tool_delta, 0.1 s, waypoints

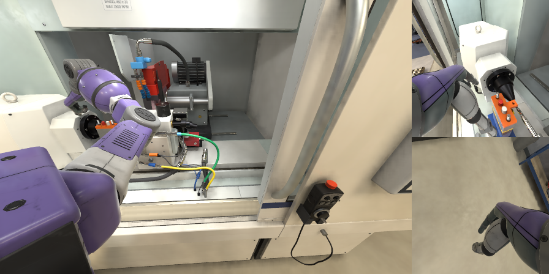R 330 817 -270, -32 88 -36, 90 39 16, 13, tips 14 27 125, 15 67 125, 6 43 74, -10 40 66. L -503 224 572, 0 92 39, 100 -3 7, 70, tips 15 11 123, 15 -104 124, 7 -44 74, -10 -40 66. Base. Head 37 31. Camera 1457, 0 52 85, 100 0 0

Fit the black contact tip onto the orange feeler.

R501500500500500500499t500501500i500499499m500500500r500500500 L455487480503497487481t500484501i500513501m500500500r500500500 B500500500 E497500
